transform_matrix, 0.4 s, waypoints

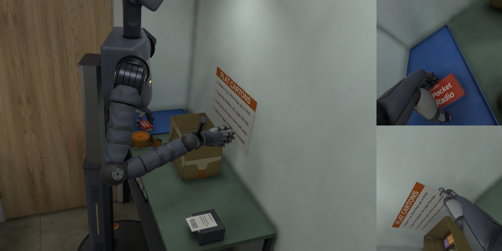R 410 -48 383, 3 100 -3, 95 -4 -32, 30, tips 56 104 74, 27 143 97, 4 154 102, -18 145 98, -40 125 83. L 60 536 29, -14 -10 -99, -82 -55 17, 80, tips 15 1 124, 21 -94 126, 4 -94 126, -13 -94 122, -28 -95 107. Base. Camera 224 -1395 1153, 5 87 -50, 100 -1 8
right matrix: 0.320 0.947 0.030 0.410 0.024 -0.040 0.999 -0.048 0.947 -0.318 -0.035 0.383; gripper: 0.030; thumb: 0.056 0.104 0.074; index: 0.027 0.143 0.097; middle: 0.004 0.154 0.102; ring: -0.018 0.145 0.098; little: -0.040 0.125 0.083
left matrix: 0.561 -0.816 -0.142 0.060 -0.828 -0.552 -0.098 0.536 0.002 0.172 -0.985 0.029; gripper: 0.080; thumb: 0.015 0.001 0.124; index: 0.021 -0.094 0.126; middle: 0.004 -0.094 0.126; ring: -0.013 -0.094 0.122; little: -0.028 -0.095 0.107
base: 0.000 0.000 0.000

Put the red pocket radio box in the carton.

right matrix: 0.320 0.947 0.030 0.410 0.024 -0.040 0.999 -0.048 0.947 -0.319 -0.035 0.383; thumb: 0.057 0.104 0.074
left matrix: 0.561 -0.816 -0.141 0.060 -0.828 -0.552 -0.098 0.536 0.002 0.172 -0.985 0.029; gripper: 0.069; thumb: 0.015 -0.006 0.124; index: 0.021 -0.090 0.126; middle: 0.004 -0.087 0.126; ring: -0.013 -0.088 0.122; little: -0.028 -0.087 0.109
